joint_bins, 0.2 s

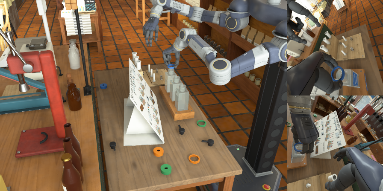R joints 61 87 -66 74 103 -82 -37, 544 -321 294, 0 0 -100, 64 76 0, 73, tips 15 3 124, 24 91 126, 6 90 126, -10 40 66, -21 39 60. L joints -4 75 -72 77 61 -68 17, 465 -188 196, 0 0 -100, -49 87 0, 41, tips 15 -19 124, 23 -75 126, 6 -75 125, -10 -42 56, -22 -42 51. Torso joints 599. Base. Camera 908 1175 861, -17 -84 -52, -98 21 -2

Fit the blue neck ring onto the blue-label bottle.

128 128 128 128 128 128 128 194 128 128 128 128 128 128 128 128 128 128 128 128 128 128 128 128 127 127 128 128 129 128 69 128 128 128 128 128 128 128 128 128 128 128 128 128 128 128 128 128 128 128
